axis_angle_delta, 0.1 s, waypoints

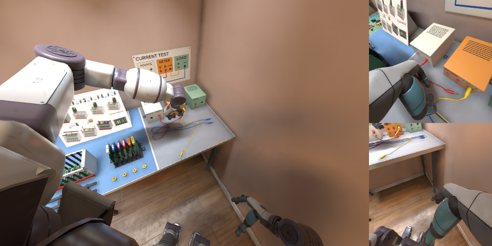R 231 -201 -22, -35 45 -82, 93 4 -37, 119, tips 21 -14 152, 30 130 154, 6 130 154. L 661 270 84, 31 -31 -90, 23 -89 39, 10, tips 24 -37 134, 26 -80 135, 9 -54 93. Base. Head 19 49. Camera 101 25 723, 62 21 -76, 32 -95 0

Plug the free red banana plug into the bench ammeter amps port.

right position: 0.0 -0.1 0.0; rotation: -0.83 0.53 -0.19 0.2; thumb: 0.0 0.0 0.0; index: 0.0 0.0 0.0; middle: 0.0 0.0 0.0
left position: -2.0 3.0 -1.0; rotation: 0.48 0.12 -0.87 29.6; gripper: 1.0; thumb: 0.0 0.1 0.0; index: 0.0 0.0 0.0; middle: 0.0 0.1 0.0
base: 0.0 0.0 0.0
head: -0.4 -0.1
